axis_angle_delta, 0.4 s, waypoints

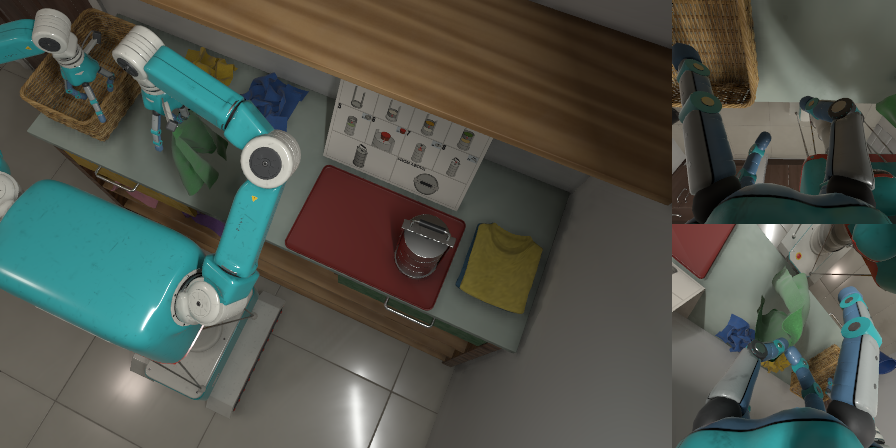R 349 -33 399, 1 0 -100, 1 100 0, 0, tips 0 -2 123, 75 0 122, 0 10 122, -76 0 122. L 396 277 257, -1 0 -100, 70 -71 -1, 49, tips 0 31 123, 94 0 110, 0 -31 123, -94 0 110. Base. Camera -44 -583 1330, 31 14 -94, 40 -92 0

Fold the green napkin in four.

right position: 0.0 0.0 0.0; gripper: 0.0; thumb: 0.0 2.6 -2.2; index: 0.1 0.0 0.0; middle: 0.0 -3.6 -3.1; ring: 0.0 0.0 0.0
left gripper: 5.0; thumb: 0.0 0.0 0.0; index: 0.3 0.0 -0.3; middle: 0.0 0.0 0.0; ring: -0.3 0.0 -0.3
